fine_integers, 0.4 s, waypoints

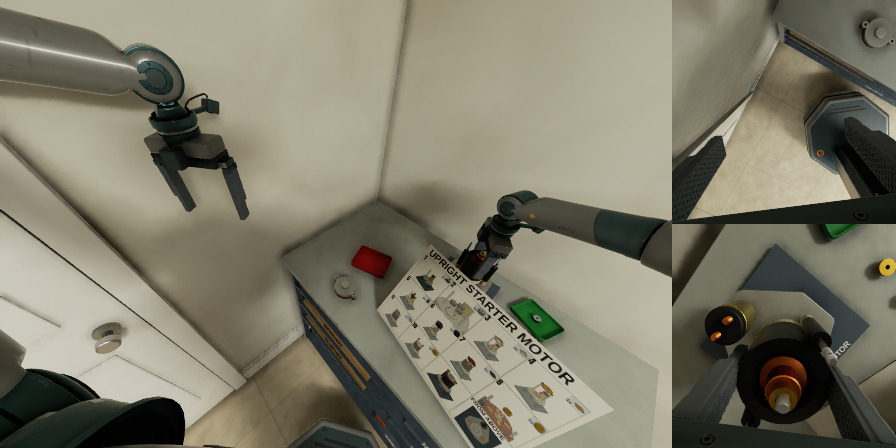R 695 -349 988, 0 0 -100, -99 12 0, 77. L 469 371 1290, 0 0 -100, 0 -100 0, 128. Base. Camera 137 18 1611, 72 16 -68, 21 -98 0
69469,-34900,98784,-20855,23481,25,7712,46900,37148,128958,31400,6,-25,12800,0,0,0

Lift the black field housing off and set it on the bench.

69501,-34798,100152,-20856,23482,35,6776,46916,37143,128962,31403,5,-8,12800,-4,-1,2
